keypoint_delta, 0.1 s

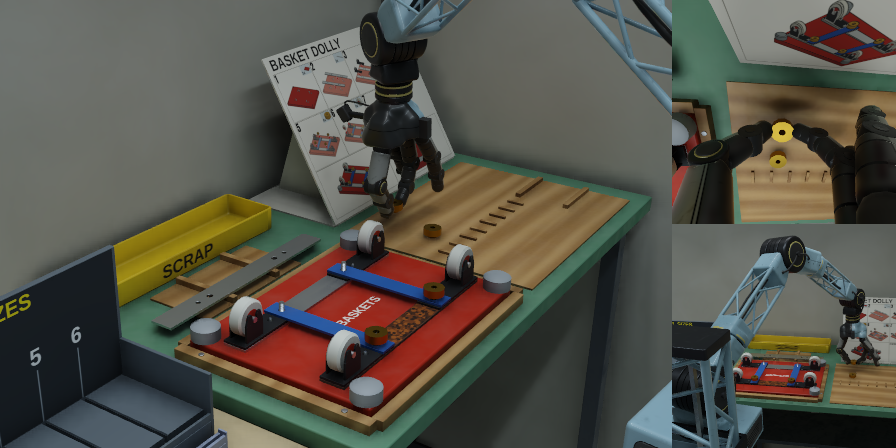R 103 644 1564, 4 100 5, 54 -6 84, 22, tips 0 -26 175, 30 101 174, 0 20 177, -30 95 176. Base. Camera 695, 0 40 91, 100 -1 0

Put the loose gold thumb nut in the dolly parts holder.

R500523501508500513493501487t500507498i500505497m500489496r500500500 B500500500
